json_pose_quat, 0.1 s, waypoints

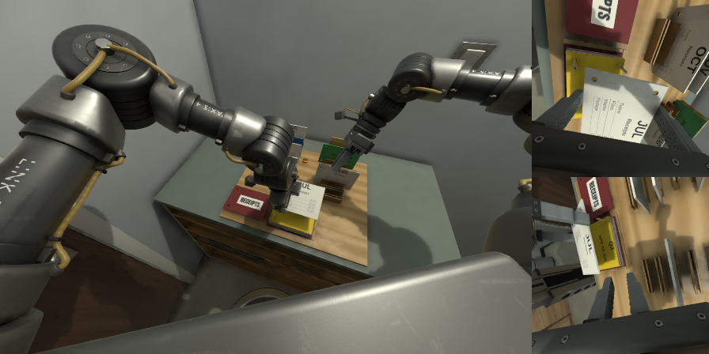R 464 -308 187, -21 48 -85, 78 -45 -44, 20. L 422 -142 136, 28 -31 -91, 79 -46 40, 104. Base. Camera 125 -14 611, 62 -11 -78, -18 -98 0
{"right": {"position": [0.464, -0.308, 0.187], "rotation": [0.269, -0.851, -0.450, -0.021], "gripper": 0.020}, "left": {"position": [0.422, -0.142, 0.136], "rotation": [0.207, 0.853, 0.476, 0.046], "gripper": 0.104}, "base": [0.000, 0.000, 0.000]}

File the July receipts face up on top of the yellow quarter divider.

{"right": {"position": [0.471, -0.341, 0.174], "rotation": [0.195, -0.859, -0.470, -0.065]}, "left": {"position": [0.416, -0.138, 0.121], "rotation": [0.135, 0.862, 0.488, 0.000], "gripper": 0.094}, "base": [0.000, 0.000, 0.001]}
